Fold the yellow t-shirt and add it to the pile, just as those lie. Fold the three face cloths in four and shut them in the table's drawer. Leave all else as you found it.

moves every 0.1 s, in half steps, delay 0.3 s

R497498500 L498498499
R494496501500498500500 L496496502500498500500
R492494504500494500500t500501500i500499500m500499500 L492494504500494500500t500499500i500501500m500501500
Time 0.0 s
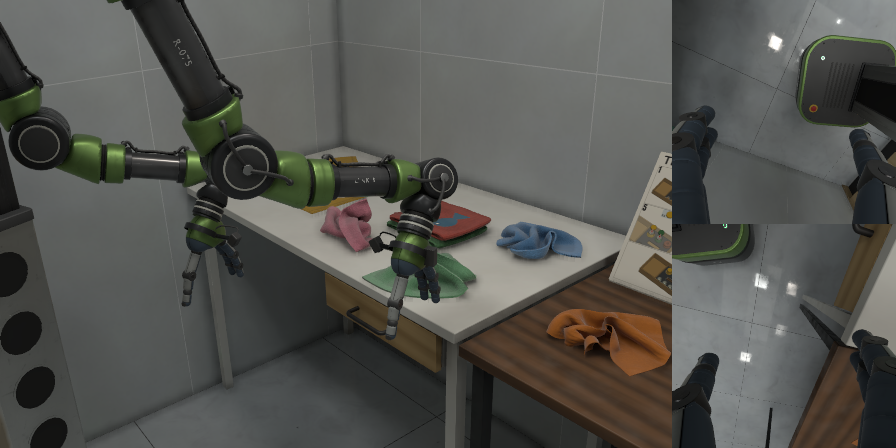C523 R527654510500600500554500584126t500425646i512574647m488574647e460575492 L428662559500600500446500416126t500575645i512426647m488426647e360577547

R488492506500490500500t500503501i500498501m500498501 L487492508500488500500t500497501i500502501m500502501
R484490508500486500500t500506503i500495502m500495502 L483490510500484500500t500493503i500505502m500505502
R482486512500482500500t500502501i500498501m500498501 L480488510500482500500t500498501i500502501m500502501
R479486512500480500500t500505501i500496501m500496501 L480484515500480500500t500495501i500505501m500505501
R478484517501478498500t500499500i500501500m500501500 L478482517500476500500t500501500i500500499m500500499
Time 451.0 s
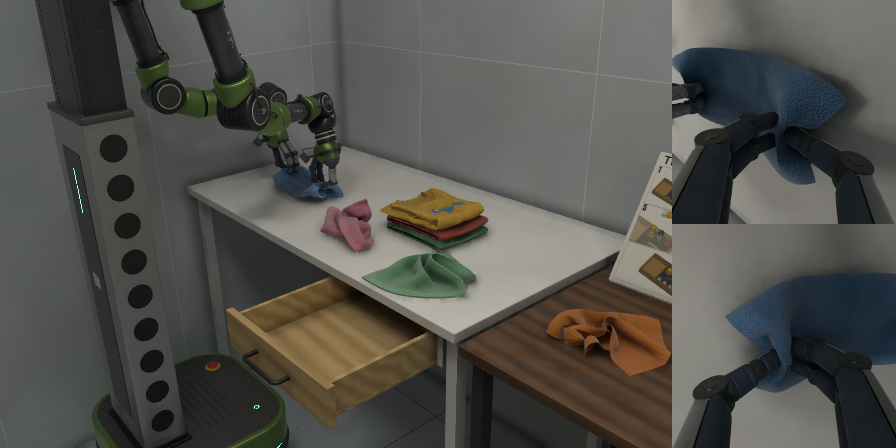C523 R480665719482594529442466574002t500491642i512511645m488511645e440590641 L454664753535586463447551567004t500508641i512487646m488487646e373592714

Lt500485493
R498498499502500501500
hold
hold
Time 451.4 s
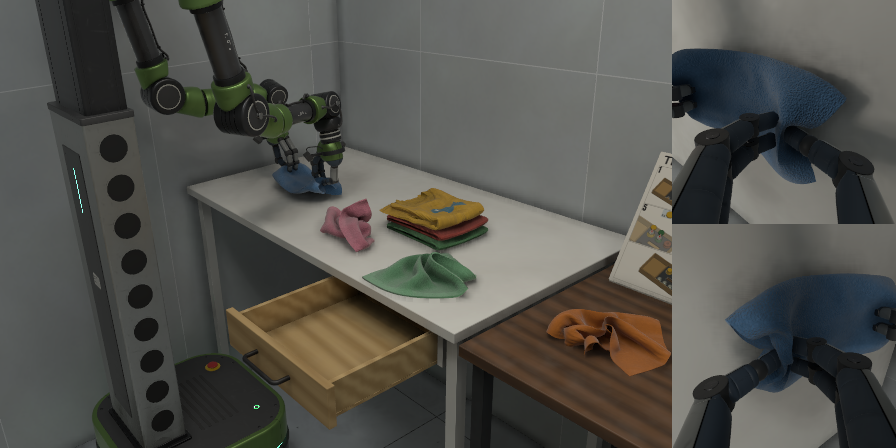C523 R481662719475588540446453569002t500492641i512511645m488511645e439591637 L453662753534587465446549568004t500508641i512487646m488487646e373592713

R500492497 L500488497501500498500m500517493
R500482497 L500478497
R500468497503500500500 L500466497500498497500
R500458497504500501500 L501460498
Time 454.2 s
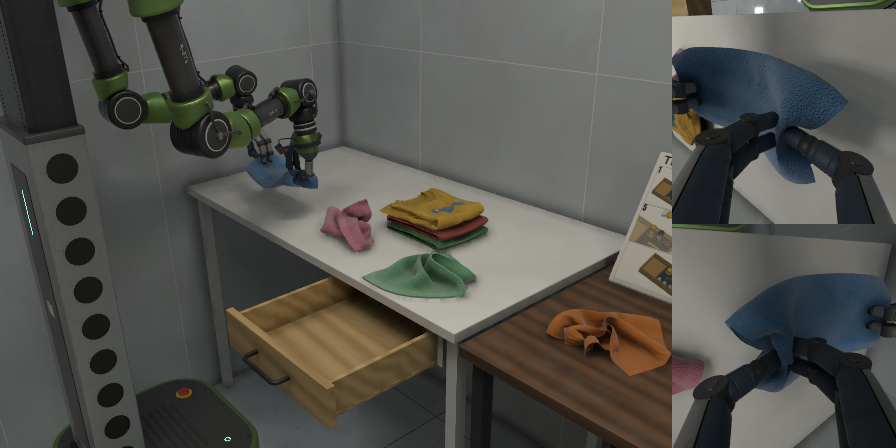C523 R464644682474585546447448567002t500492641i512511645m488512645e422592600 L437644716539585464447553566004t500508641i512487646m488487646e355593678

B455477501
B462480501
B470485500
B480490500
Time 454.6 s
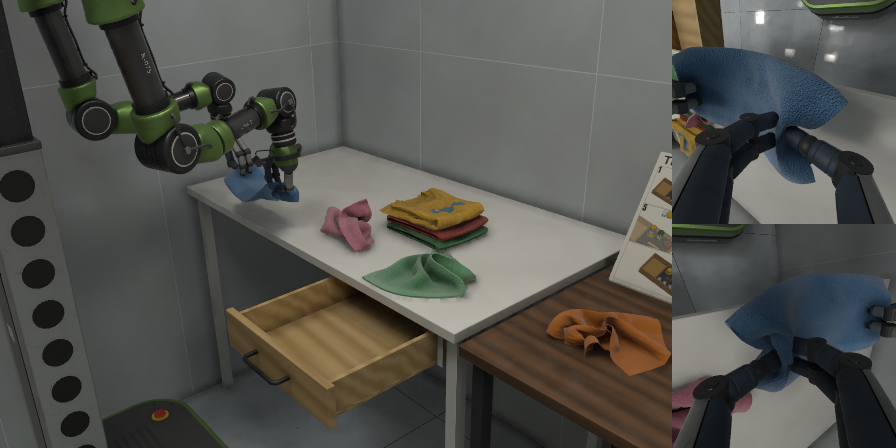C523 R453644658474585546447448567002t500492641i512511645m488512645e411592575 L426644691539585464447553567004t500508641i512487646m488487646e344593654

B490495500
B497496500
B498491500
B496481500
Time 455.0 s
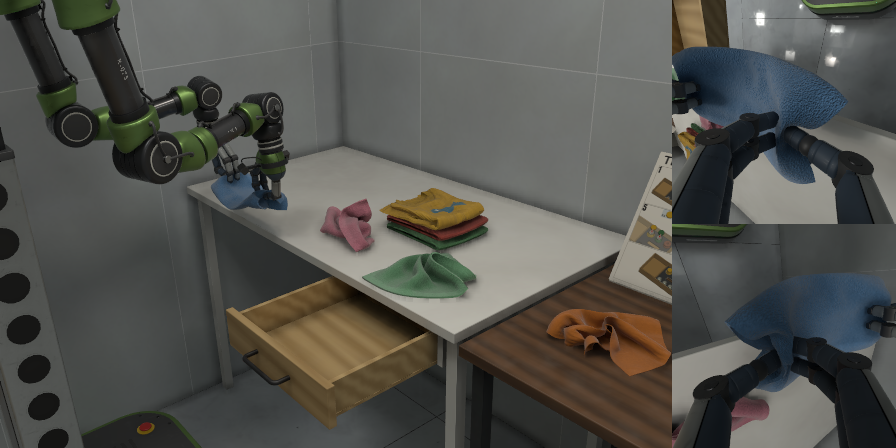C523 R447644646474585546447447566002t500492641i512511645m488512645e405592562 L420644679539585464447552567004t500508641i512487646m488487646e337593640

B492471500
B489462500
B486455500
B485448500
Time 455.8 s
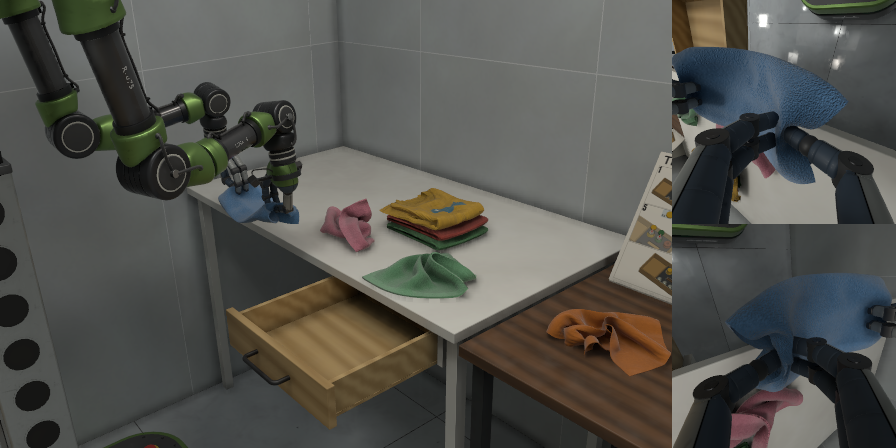C523 R458644621474585546447448567002t500492641i512511645m488512645e414592538 L431644654539585464447553566004t500508641i512487646m488487646e346593616

B482435501
B482437501
B483440500
B484444500
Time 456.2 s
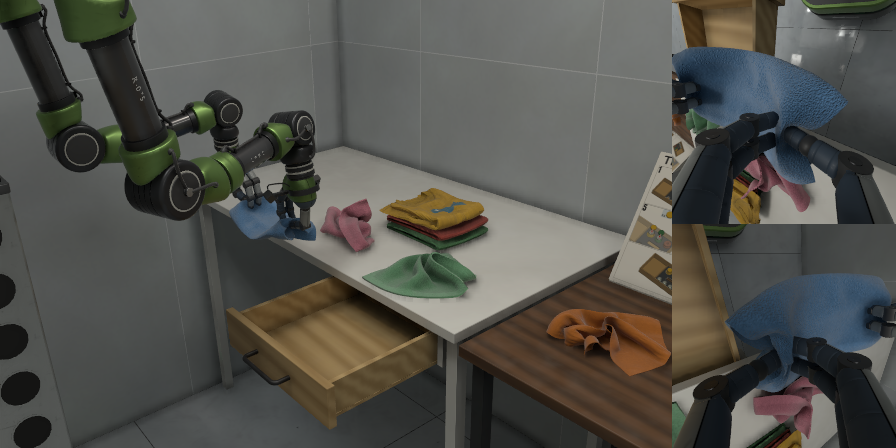C523 R469645595474585545447448567002t500492641i512511645m488511645e425592512 L442645628539585464447553566004t500508641i512487646m488487646e357593590

B486450500
B488457500
B491465500
B493473500
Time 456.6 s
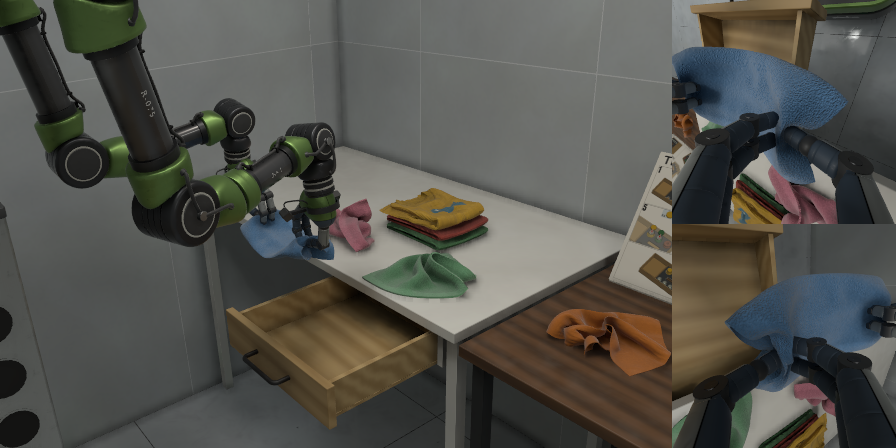C523 R480644569473585546447447566002t500492641i512511645m488511645e436592487 L452644603539585464447552566004t500508642i512487646m488487646e368593565

B495482500
B497491500
hold
hold
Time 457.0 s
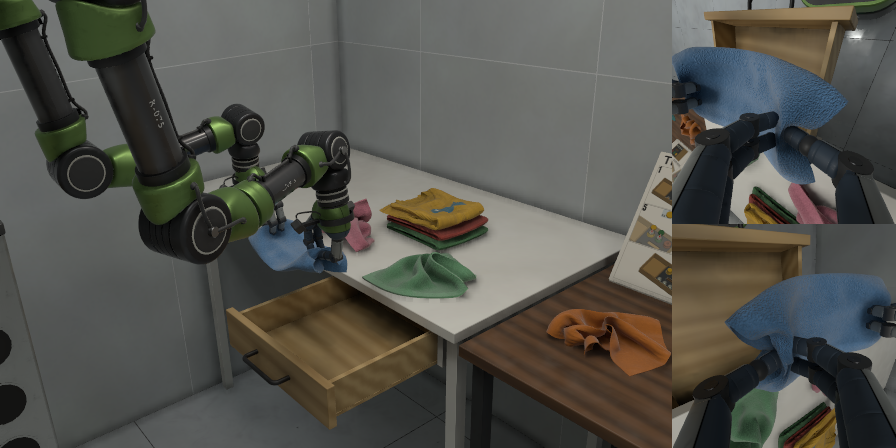C523 R486644555473585546447447566002t500492641i512511645m488511645e442592471 L459644589539585464447552566004t500508642i512487646m488487646e375593549

hold
hold
hold
hold
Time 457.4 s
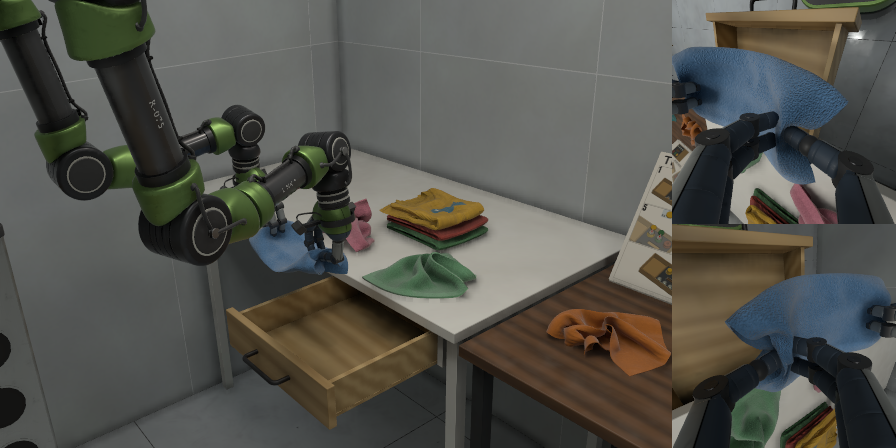C523 R486644555474585545447448567002t500492641i512511645m488511645e443592469 L459645589539585464447553566004t500508641i512487646m488487646e376593547

R500504497e502506501 L500504497e502506501
R498520499e502520501 L498520499e502520501
R497538500e502536501 L497538500e502536501
R497552500e502546501 L497552500e502546501
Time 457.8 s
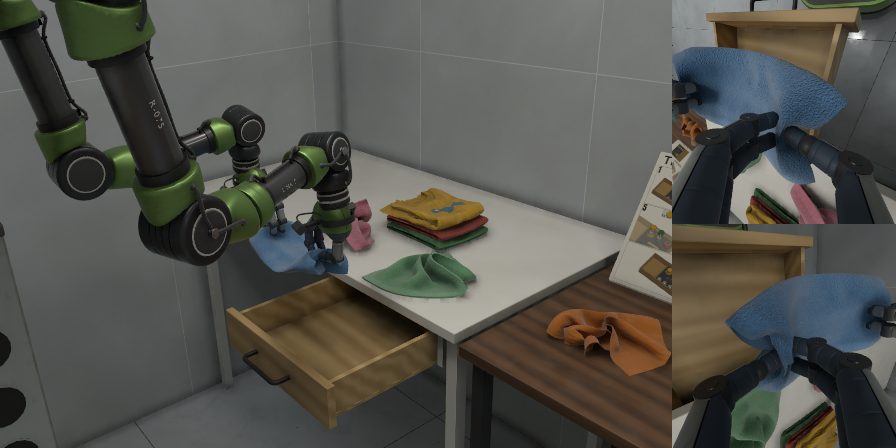C523 R486644555473585546447448566002t500492641i512511645m488511645e443592469 L459644588539585464447553566004t500508641i512487646m488487646e375593547

R500556500e502550501 L498558499e502550501
R501556498e502550501 L500556497e502550501
R500548497e502550501 L500548497e502550501
R498536499e502550501 L498534499e503550502
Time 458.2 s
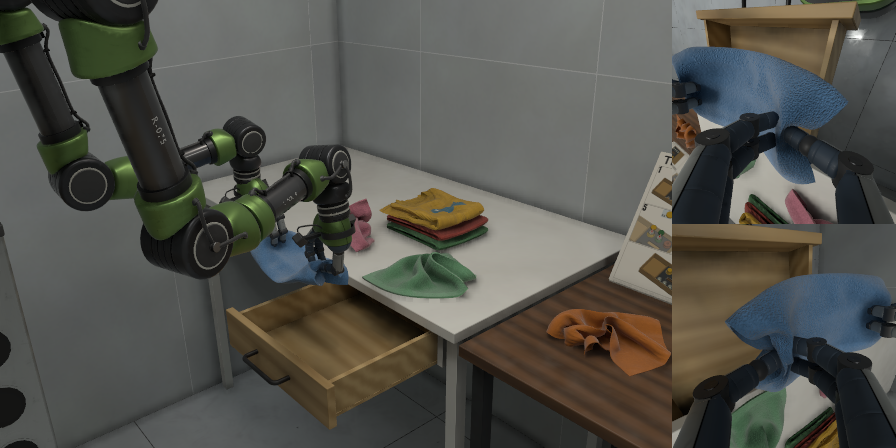C523 R486651555473585545447448567002t500492641i512511645m488511645e443597469 L459651588539585464447553566004t500508641i512487646m488487646e375598547

L498518499
R498504499
hold
hold
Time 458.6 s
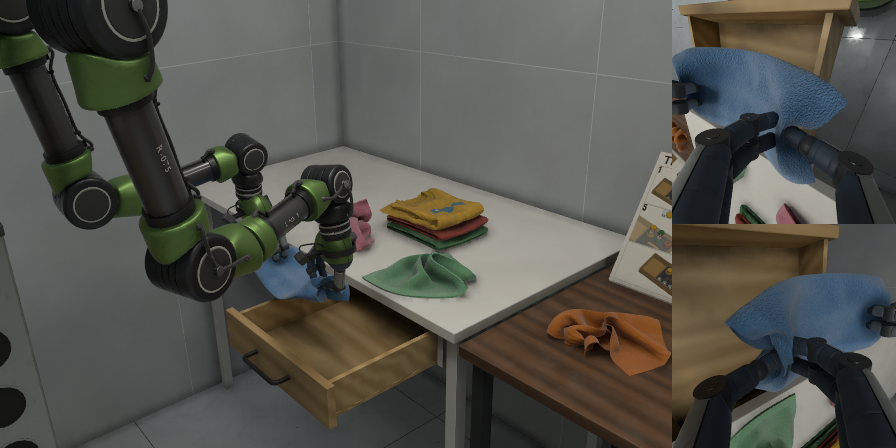C523 R486661555473585546447448567002t500492641i512511645m488511645e443606469 L459660588539585464447553566004t500508641i512487646m488487646e375607547

hold
hold
R498504499 L502500497
R497510500498500499500 L504500495
R494516501497500498500 L505502491502500501500
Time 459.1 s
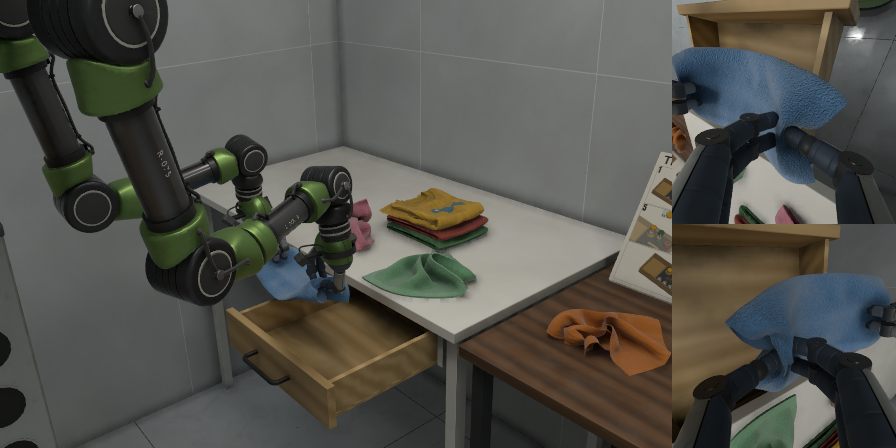C523 R486661555474585546447448567002t500492641i512511645m488511645e443608469 L459661588539585464447553566004t500508641i512487646m488487646e375609547

R494520501 L507504488
R494524501495500496500 L510506485502500501500
R495528503 L511508483502500501500
R493532505 L511510483
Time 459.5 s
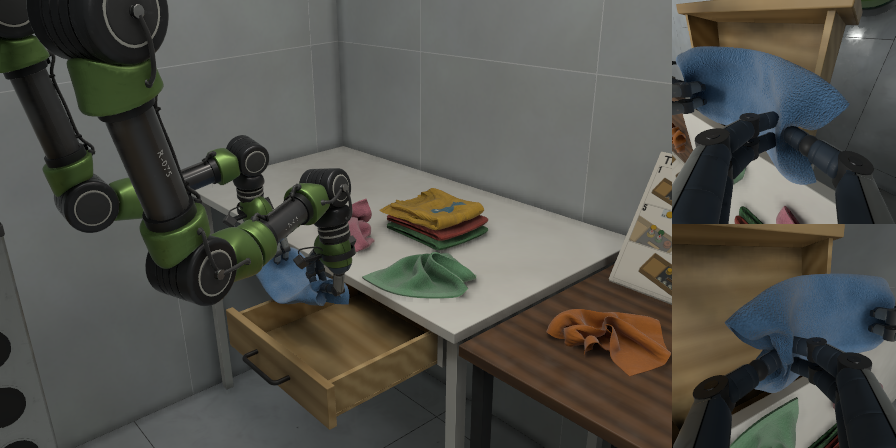C523 R485663555474586544446449567002t500492641i512511645m488511645e443608469 L459661587539585464446552566004t500508642i512487646m488487646e376609547

R492536507 L511512483503500502500
R491536508 L510512485
R490536510503502500500 L508514486504500501500
R490534510504502501500 L507514488
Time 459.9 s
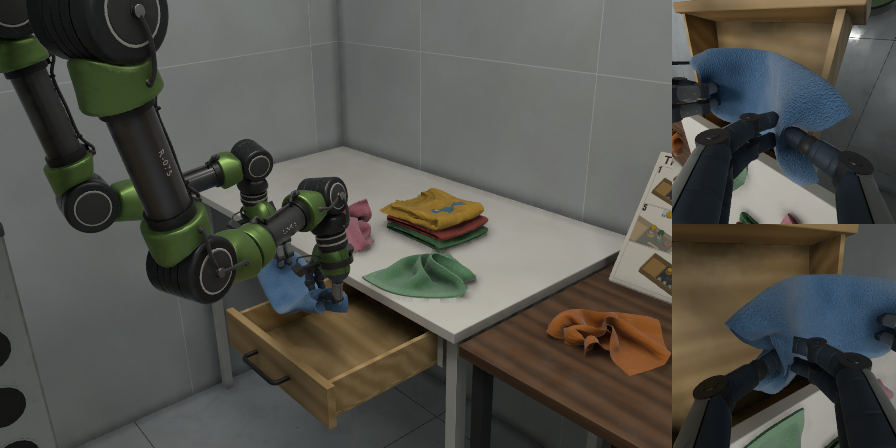C523 R484668556475587543446451568002t500492641i512511645m488511645e443608470 L462663585538586465446551567004t500508642i512487646m488487646e376609547

R488534511 L506516489502502501500
R488534511503500502500 L505516491503500502500
R488534511503500502500 L504516495503500502500
R488534511 L501518496503500502500
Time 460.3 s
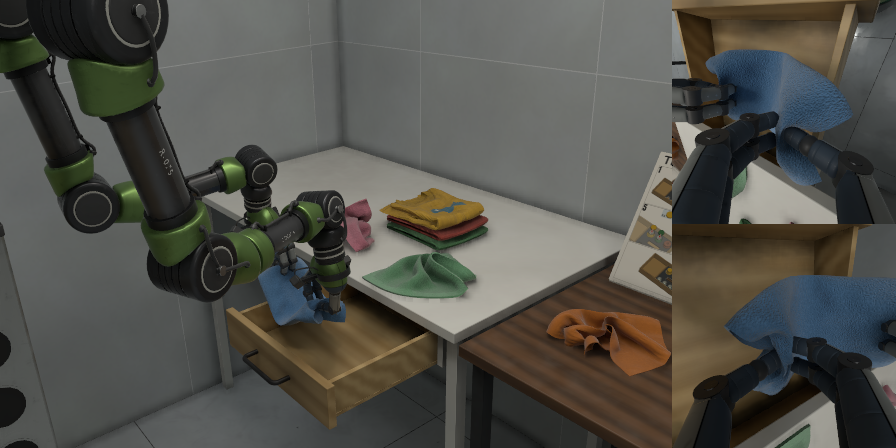C523 R483675558475586544446450568002t500492641i512511645m488511645e443607471 L463666582537587467446549568004t500508642i512487646m488487646e377609546

R488534511 L501518496
R487534513502500501500 L501520496503500502500m500517492
R487534513 L500520497
R490532513 L498520499503500502500
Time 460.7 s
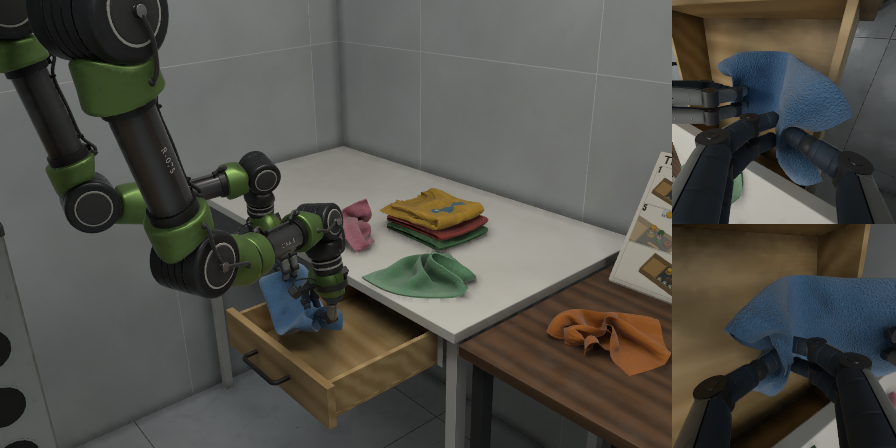C523 R481681560474585545447448567002t500492641i512511645m488511645e444607473 L464669582535588468445547569004t500508642i512487646m488488646e378609546

R488530511 L497518500
R490526510 L497516500503500502500
R491522508 L496512502
R492516507 L496510502
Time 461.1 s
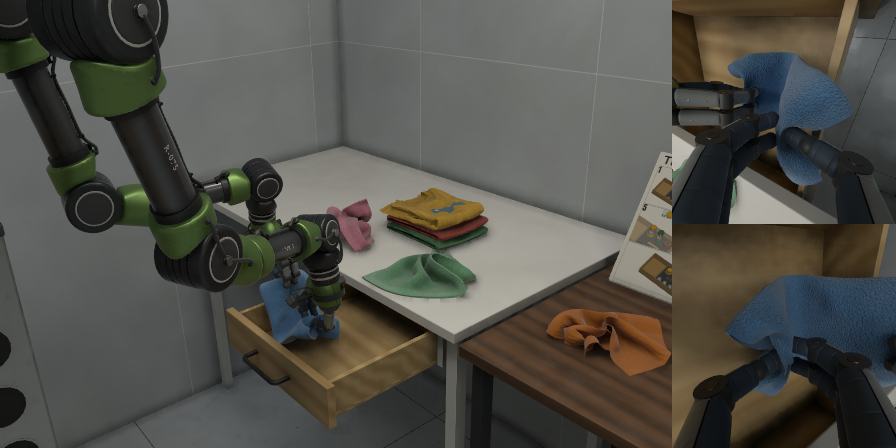C523 R479688563474585546447448567002t500492641i512511645m488512645e445606476 L464673581534589470444545570004t500508642i512487646m488488646e378609546

R493512505 L496508502
R496506502
hold
hold
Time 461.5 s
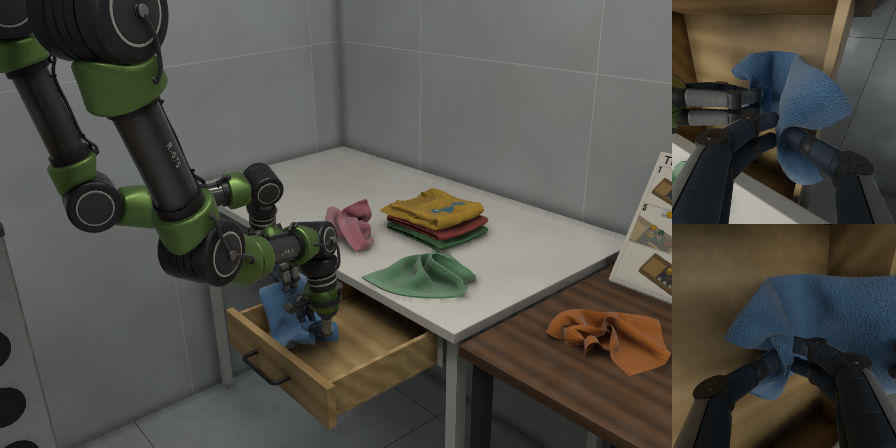C523 R478692564474585546447448567002t500492641i512511645m488512645e445605479 L464675582533590470444544570004t500508642i512487646m488488646e379608546

hold
R498496499497500498500t500513495i500487495m500487495
R498492499492500494500t500511496i500489496m500488496
R502490497491500493500t500506498i500493497m500492497
R503492492491500493500t500496501i500501499m500500499
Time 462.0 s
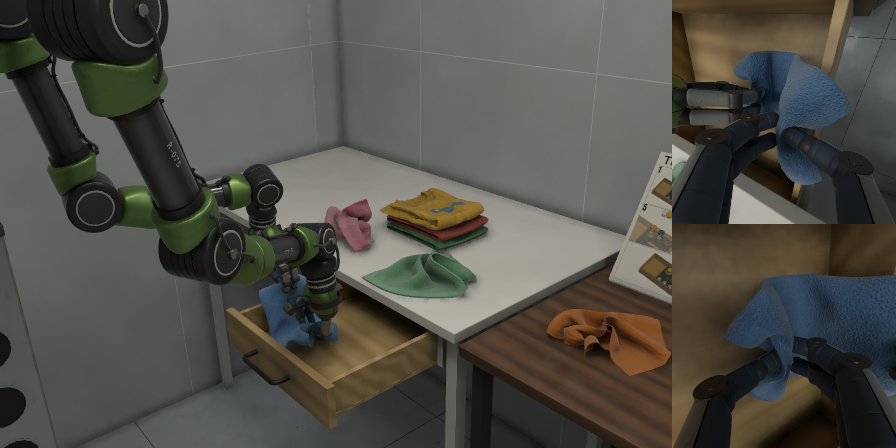C523 R477693565474585546447448567002t500492641i512511645m488512645e446605479 L464676582533590470444544570004t500508642i512487646m488488646e379608546

R506494489491500493500t500487504i500509501m500508501
R506494489491500493500t500489503i500507501m500507501
R507492491490500490500t500484502i500512501m500513501
R506492489489500491500t500494500i500505500m500505500
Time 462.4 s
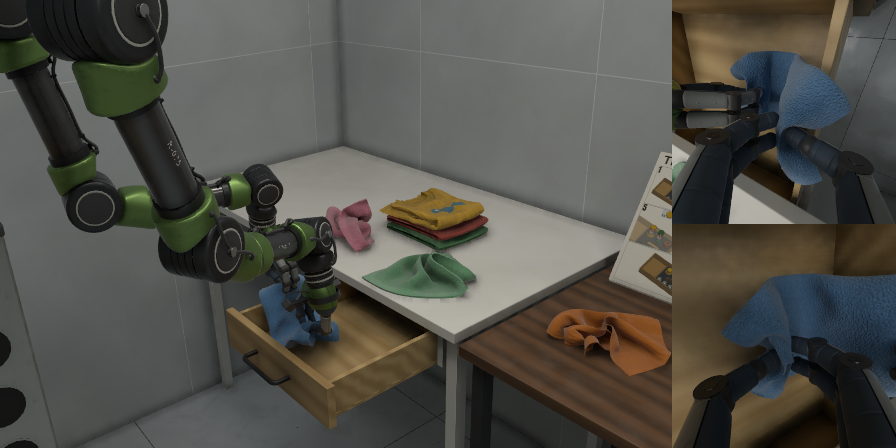C523 R478692564477588541445453569004t500490642i512512646m488512646e445605480 L463676582533590470444544570004t500508642i512487646m488488646e379608546

R506492489491500493500t500492500i500509500m500508500
R506492489491500493500t500497500i500505500m500504500
R506492489491500493500t500493500i500508500m500507500
R506492489491500493500m500505500
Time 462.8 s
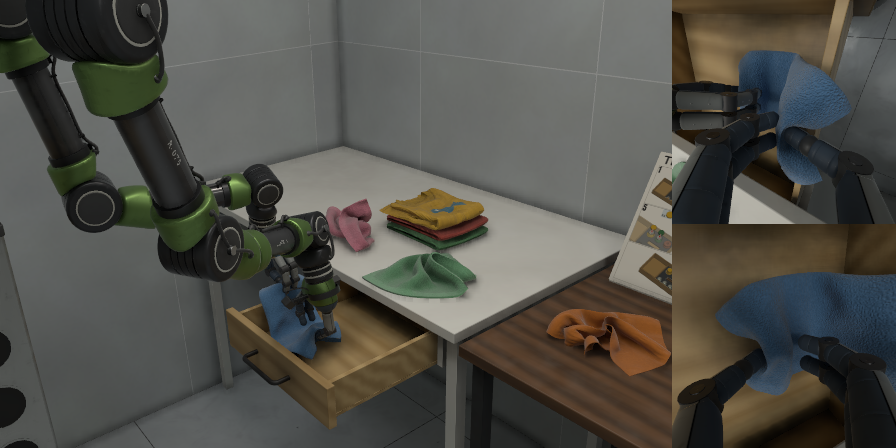C523 R479691562482592535443462572031t500475645i512522646m488523647e445605481 L463676582533590470444544570004t500508642i512487646m488488646e379608546

R507488488m500504500
R508482486t500499500i500501500m500501500
R512474482502500501500t500501500
R516464477505498504500t500500501
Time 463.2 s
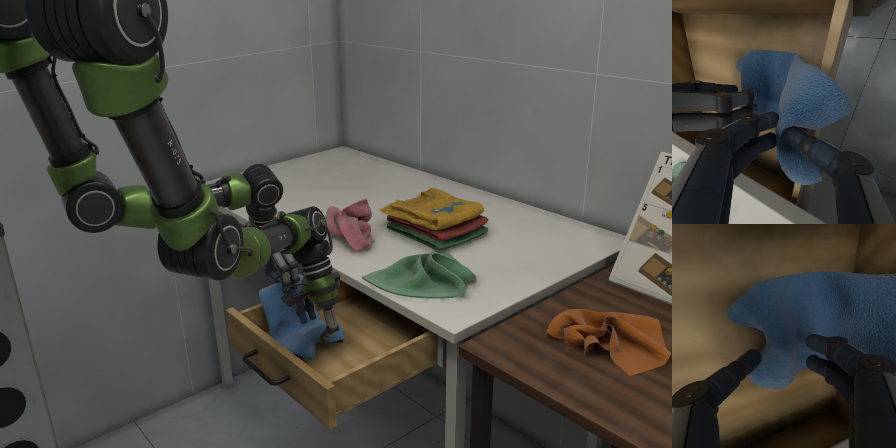C523 R481689560487595530441468574044t500468645i512530647m488530647e445604482 L463676582533590470444544570004t500508642i512487646m488488646e379608546

R521460471t500503500i500497500m500497500
R523460467503500502500t500502500i500498500m500498500
R525462466t500505498i500496499m500496499
R526464464t500502500i500498500m500499500
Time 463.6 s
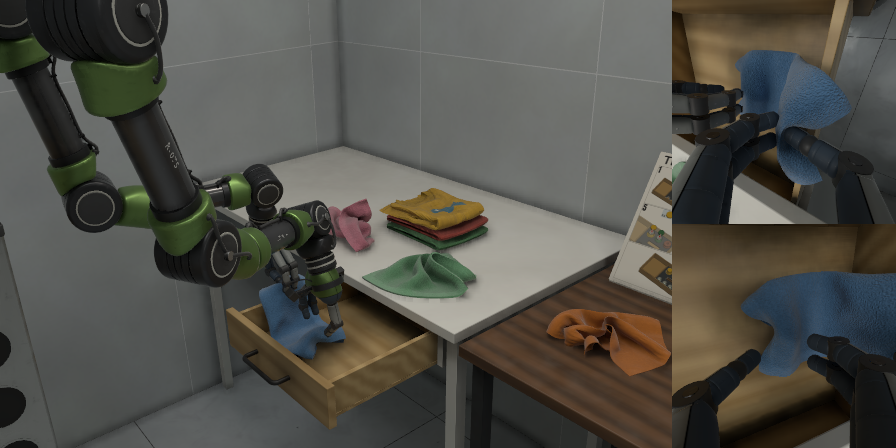C523 R483684557486594531441467574045t500468646i512531647m488530647e444606478 L463676582533590470444544570004t500508642i512487646m488488646e379608546

R526464464t500503500i500498500m500497500
R529466464t500500501m500499501
R527468463t500503500i500497500m500497500
R529472464t500501500i500500501m500499500
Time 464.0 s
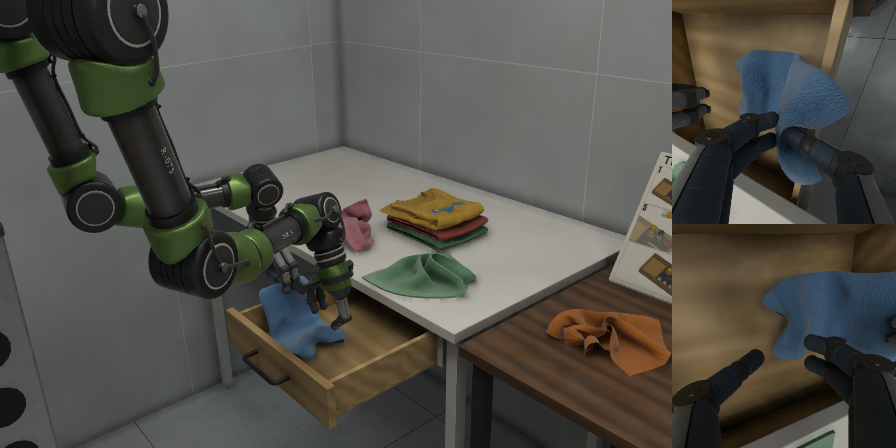C523 R488678551485594532442466574038t500472645i512527646m488527646e443607473 L463676582533590470444544570004t500508642i512487646m488488646e379608546

R522478469t500501500i500499500
R517484475t500499500m500501500
hold
hold
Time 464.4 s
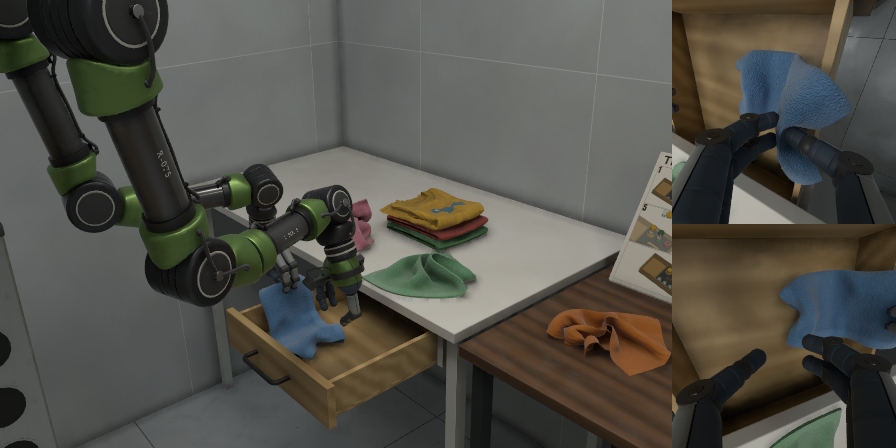C523 R493673545485594532442466574035t500474645i512526646m488525647e443608469 L464676582533590470444544570004t500508642i512487646m488488646e379608546

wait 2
L498494503
L495488506
L491478508500500497500
L488472511498500496500
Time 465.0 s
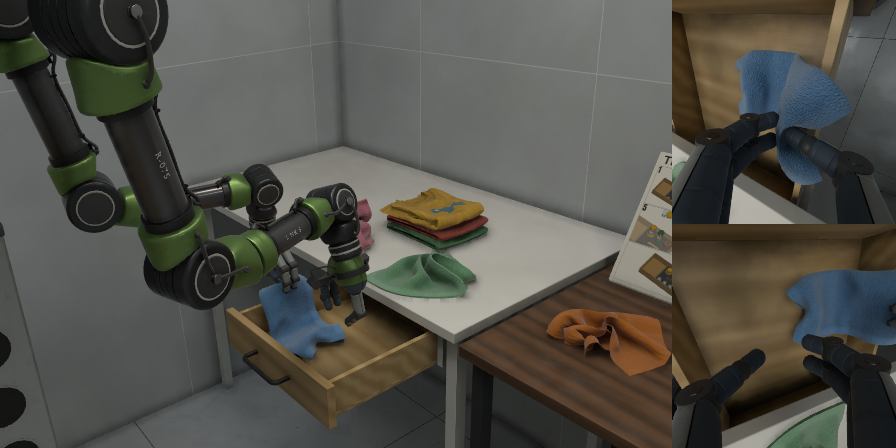C523 R495671542485594531442466574036t500473645i512526646m488526647e443608467 L464676582533590470444544570004t500508642i512487646m488488646e379608546

R500498497 L488468511495500496500
L488466511495500496500
L488466511495500496500
L490466510495500496500
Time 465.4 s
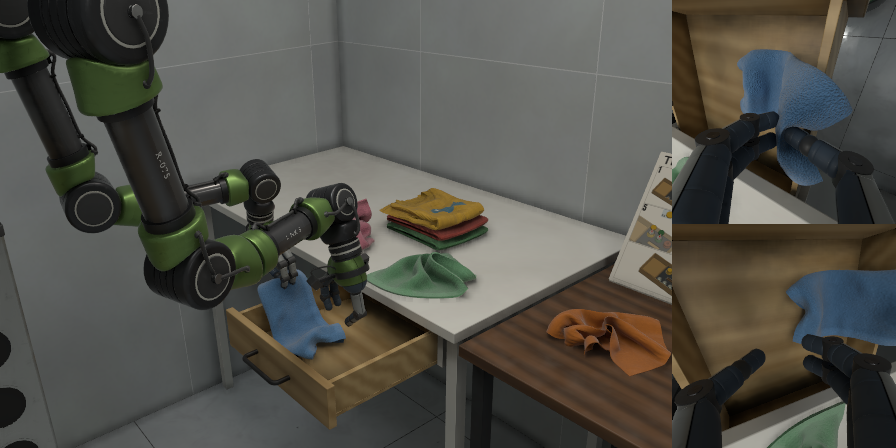C523 R495671542485594531442466574036t500473645i512526646m488526647e443608468 L462673583534589470444545570004t500508642i512487646m488488646e377609546

L491466508494500495500
L492466507494500495500
L495470503495500496500
L496478502497500498500
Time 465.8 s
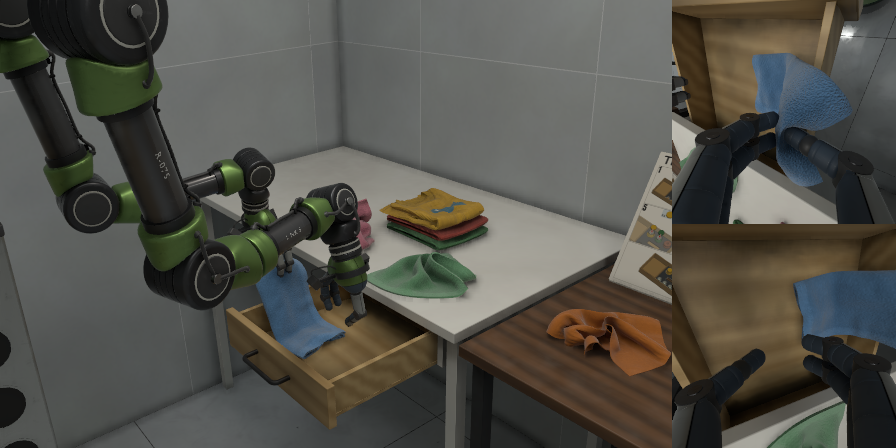C523 R495671542485594531442466574036t500473645i512526646m488526647e443608467 L461668585536588468445548569004t500508642i512487646m488488646e376609546

L497486500
L497494500498500499500
hold
hold
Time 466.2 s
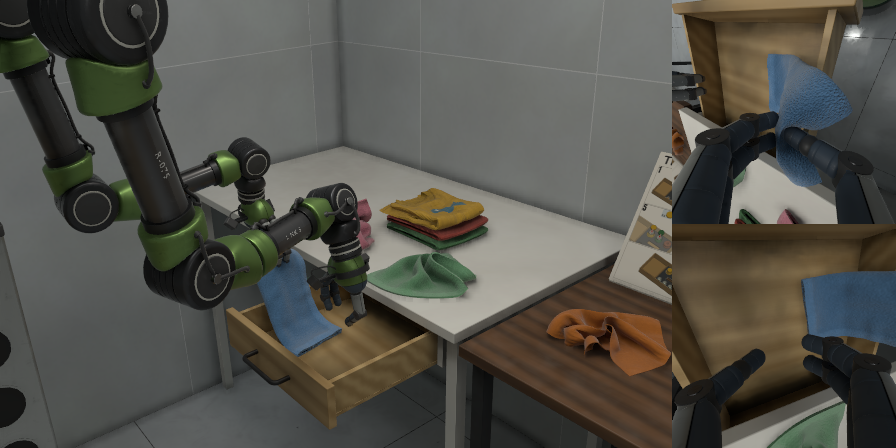C523 R495671542485594531442466574036t500473645i512526646m488526647e443608467 L460662587538586465447551567003t500508642i512487646m488488646e376609547

hold
hold
hold
R499502502503500502500t500501500m500499500 L500504497502500501500
R496506505508500506500t500502500i500498500m500497500 L501510496
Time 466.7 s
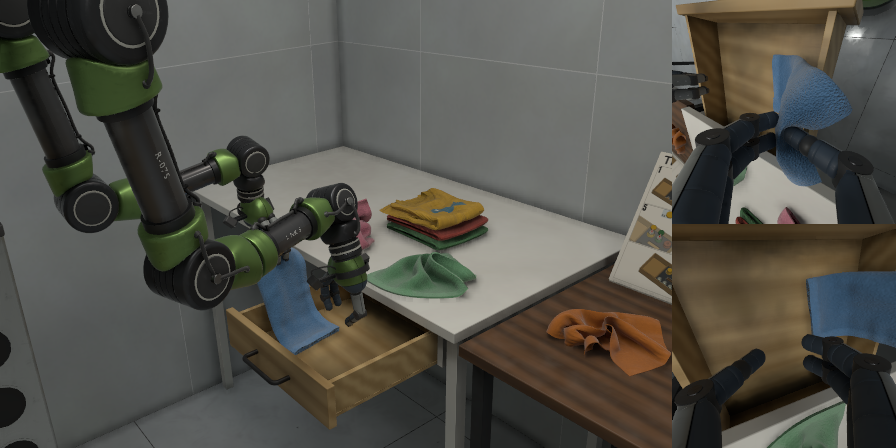C523 R495671542485594531442466574036t500473645i512526646m488526647e443608467 L460661587539585464447552567003t500508642i512487646m488488646e376609547

R495512506513500510500t500505499i500497499m500496499 L503516492505500504500
R492516507516500512500t500503500i500497500m500497500 L503522492506500505500
R493520509520500513500t500504499i500497500m500497499 L506526492508500506500
R490522513523500516500t500510497i500493498m500492498 L507528491508500506500
R490524513523500519500t500501500i500500501m500499500 L506528489509500507500
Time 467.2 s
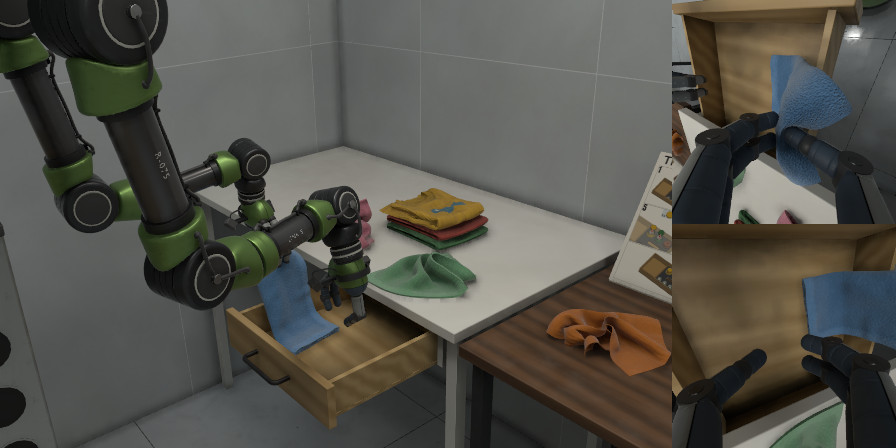C523 R495672543482592535443461572032t500475645i512524646m488524647e443608467 L460663586538586465446551567003t500508642i512487646m488488646e376609547

R490524513523500519500t500505499i500496499m500495499 L506526489511500506500
R490524513523500519500t500498502i500500501m500500501 L507524488511500506500
R490522513523500519500t500501500i500498500m500499500 L509520489509500507500t500484492
R490522513523500519500t500508497i500493498m500494498 L507520488509500507500
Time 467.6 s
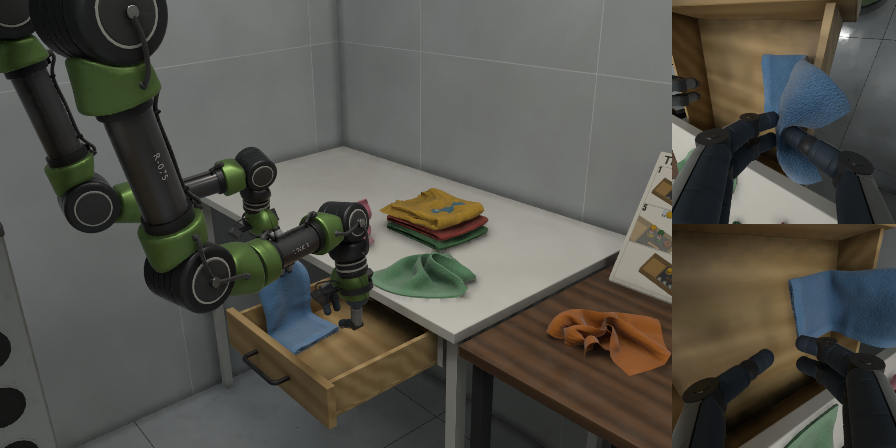C523 R493676546473584547447447566020t500482643i512519645m488519645e443608466 L461668585534589470444545570004t500508642i512487646m488488646e377609546

R490524513522500517500t500503501i500496501m500497501 L506518489511500509500
R491522511522502515500 L506516489509500507500
R491520511520502513500t500500503i500498502m500499502 L505512491509500507500
R493516509516500512500t500503499i500497499m500497499 L503510492506500505500
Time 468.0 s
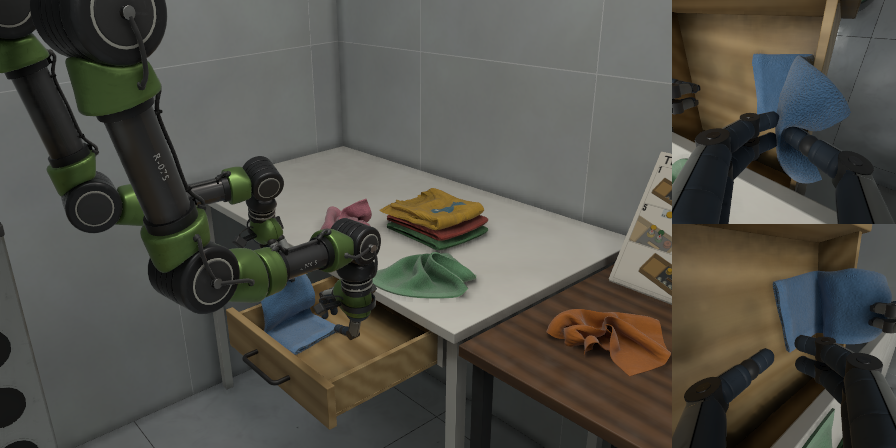C523 R491680549463573558455431557017t500483644i512518646m488517645e445608466 L463672583530592475442538573004t500508642i512487646m488488646e379608546

R495512506513500510500t500511496i500491497m500491497 L502506494505500504500
Rt500500501i500499500m500499500 L501504496
R497502500t500497501
Rt500495502
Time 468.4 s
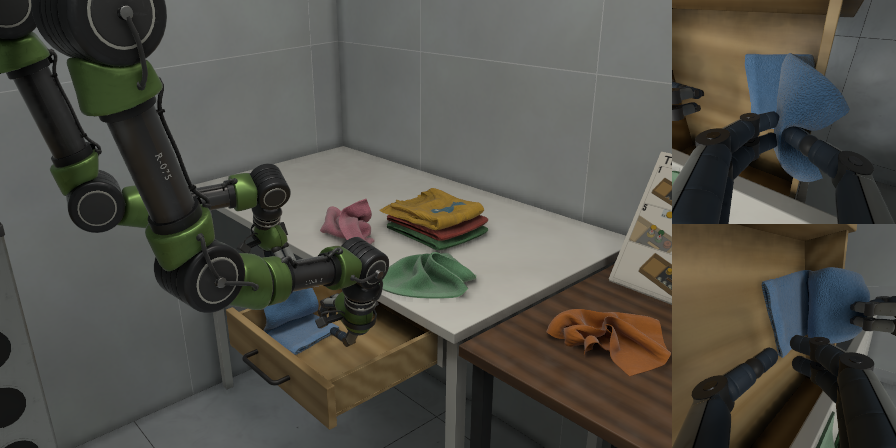C523 R490684551457561567462421548011t500486645i512514647m488514647e447608466 L464675582525595481441531574004t500508642i512487646m488488646e381608546

hold
hold
L500498500
hold
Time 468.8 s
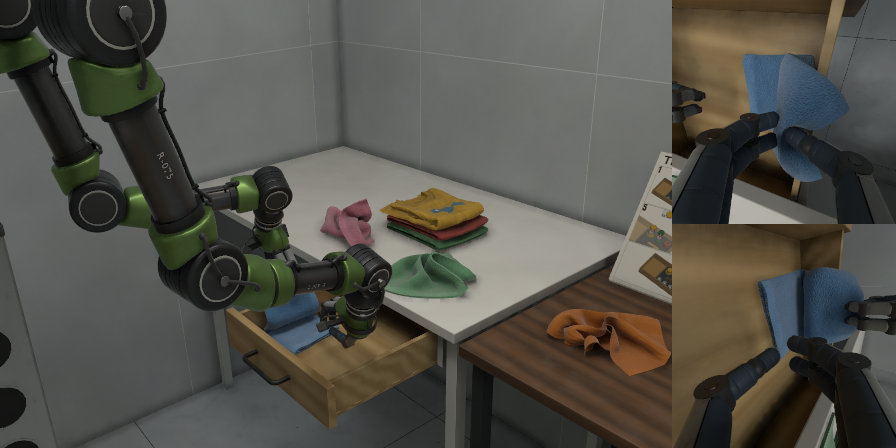C523 R489685552456558569464419546008t500487645i512512647m488512646e448608467 L464676581524595482441530575004t500508642i512487646m488488646e381608546

R496500502 L499496502
R490500510 L496494502
R481504521 L493490505498500499500
R474508530 L492488507497500498500
R469514536 L491484508495500496500
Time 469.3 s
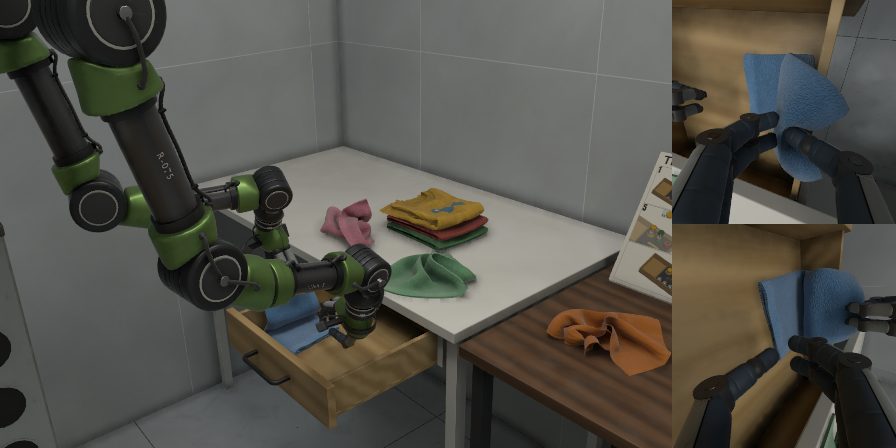C523 R489685552456558569464419546009t500486645i512513647m488513646e448608467 L464676582524595482441530575004t500508642i512487646m488488646e381608546

R470518538 L490482510495500496500
R470522535 L490482510495500493500
R472524532 L490484510
R474526530 L490482510495500496500
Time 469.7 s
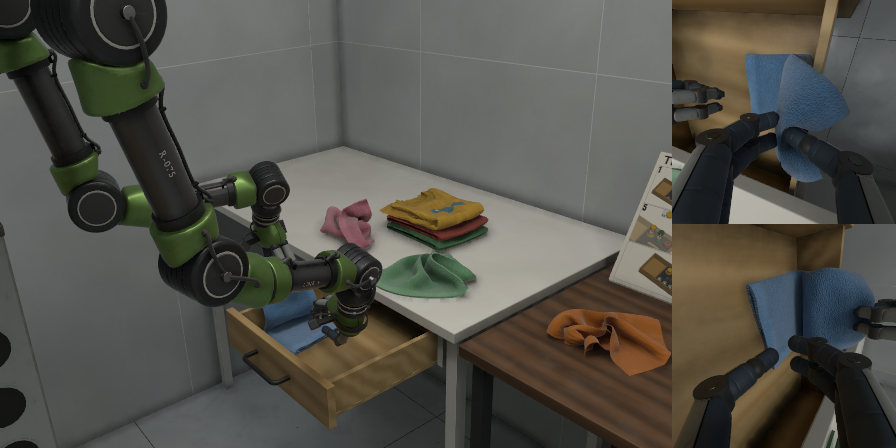C523 R484687558456558568464419546009t500486645i512513647m488513646e448607469 L463674583526594480441532574004t500508642i512487646m488488646e380608546

R476530527 L490482510495500496500
R480530522 L491484508495500496500
R486526517 L492488507495500496500
R491518508 L493490505
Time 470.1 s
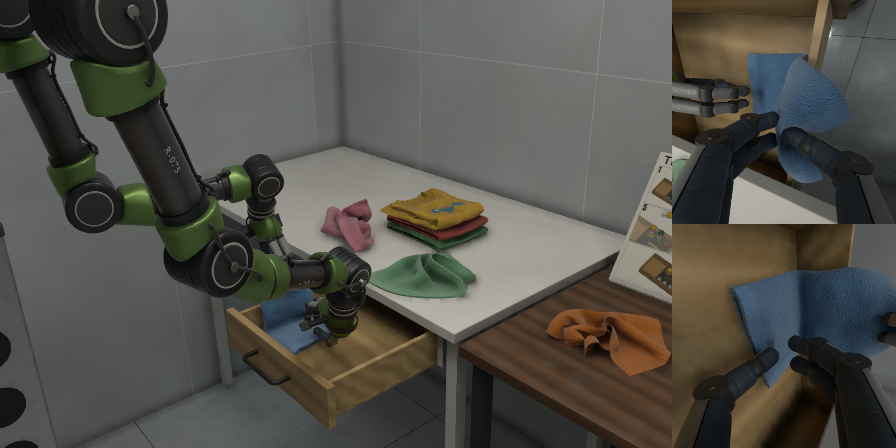C523 R480692564456558568464419546009t500486645i512513647m488513646e449606473 L461671585529593477442536573004t500508642i512487646m488488646e379609546

hold
Rt500498501
Rt500497501
Rt500496501
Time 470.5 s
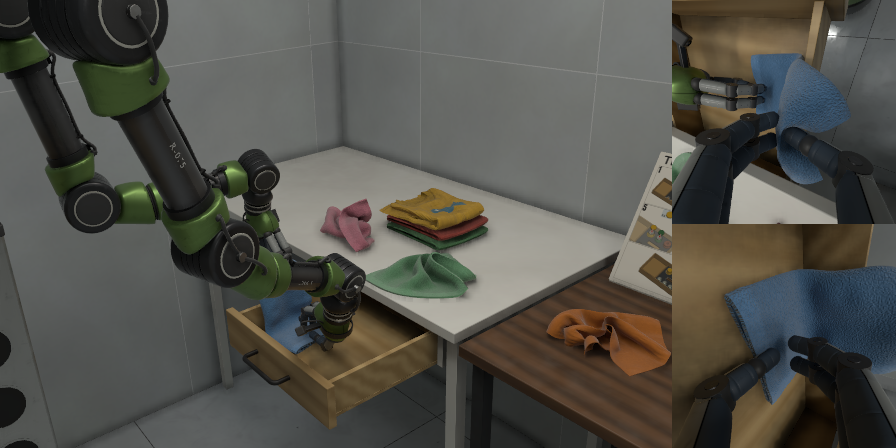C523 R477696567456558569464419546007t500488645i512513647m488513646e451605477 L460669586530592474443539572004t500508642i512487646m488488646e377609546

hold
Rt500495502
hold
R498502496t500494502 L500500500
R501502493 L500504500502500501500
R503502490t500494502 L501506498503500502500
R507502485 L500508497505500504500
R508502483t500493502 L500508497
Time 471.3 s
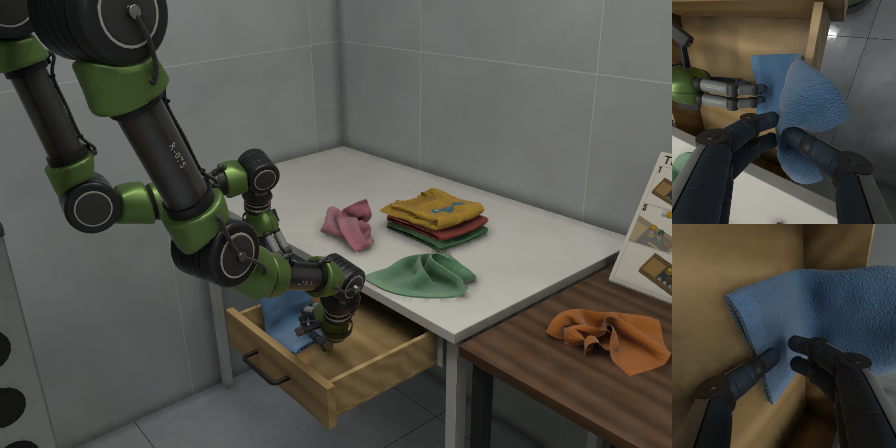C523 R477696567456558569464419546008t500488645i512513647m488513646e451605477 L460669586530592474443539572004t500508642i512487646m488488646e377609546

R508502481 L498510499505500504500
R508502481 L498510499505500504500
R507502482t500492502 L500508497505500504500
R507502485t500492503 L501506498
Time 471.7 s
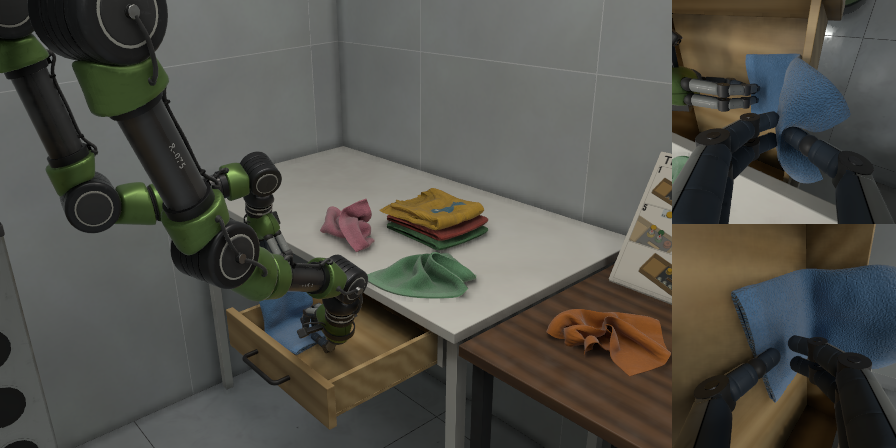C523 R479696565456558569464419545008t500488645i512513647m488513646e451605477 L460670586528593477442536573004t500508642i512487646m488488646e378609546

R504502488 L500506500504500501500
R503502490t500491503 L500506497505500504500
L502508494506500505500
L505508491508500506500
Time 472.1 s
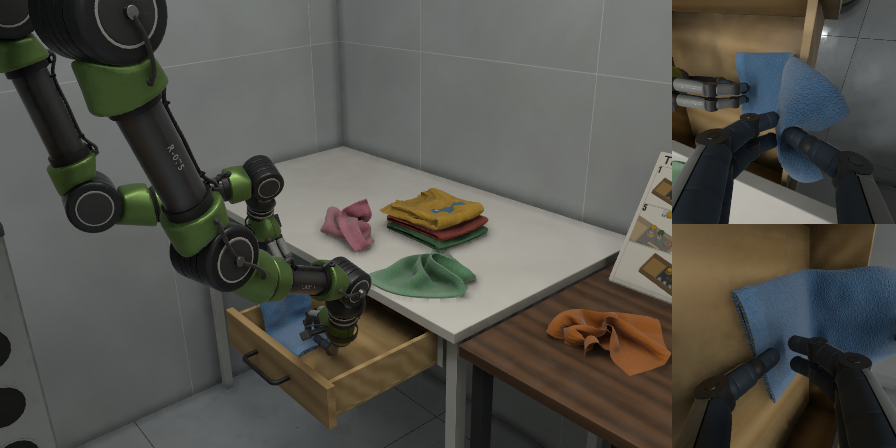C523 R480696563456558569464419545008t500487645i512513647m488513646e451605475 L460672586527594479441533574004t500508642i512487646m488488646e379608546

Rt500491502 L505510491509500507500
L506512489511500509500
L506512489511500509500
Rt500491502 L506510492512500507500
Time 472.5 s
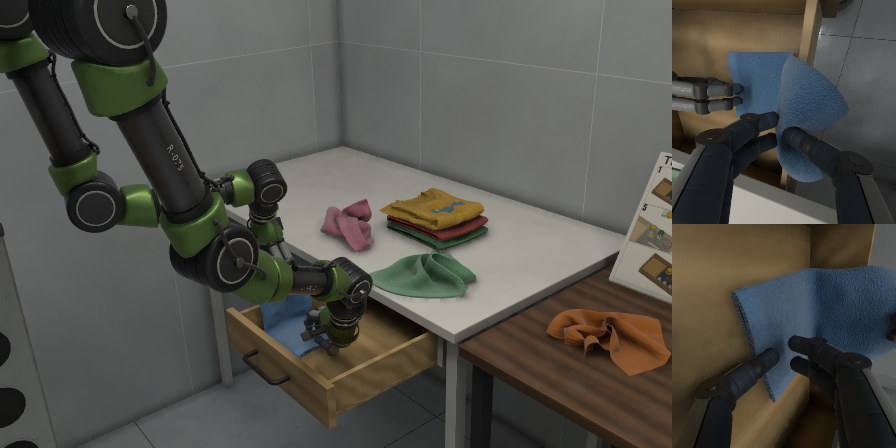C523 R481696562456558569464419545008t500487645i512513647m488513646e451605475 L461674586524596483440528575004t500508642i512487646m488488646e380608546

Rt500490502 L505508494508500506500
L504506495505500504500
Rt500490503
L498500499
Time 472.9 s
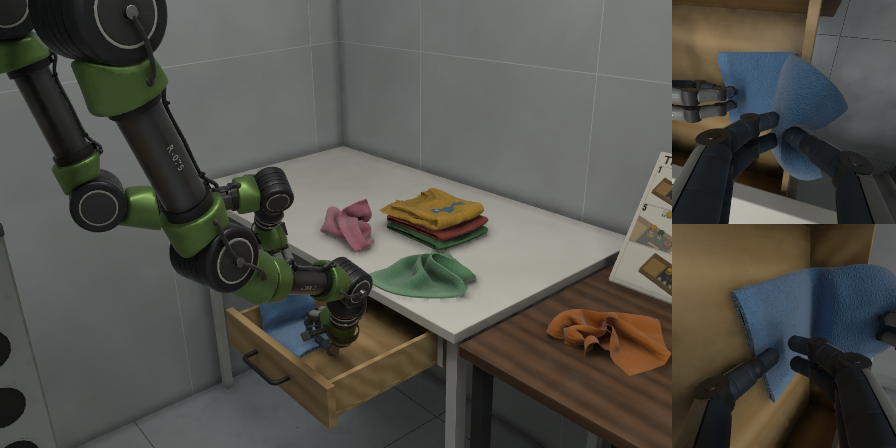C523 R481696562456558569464419545009t500487645i512513647m488513646e451605475 L462676584519598489439521577004t500508642i512488646m488488646e382608546

hold
hold
hold
hold
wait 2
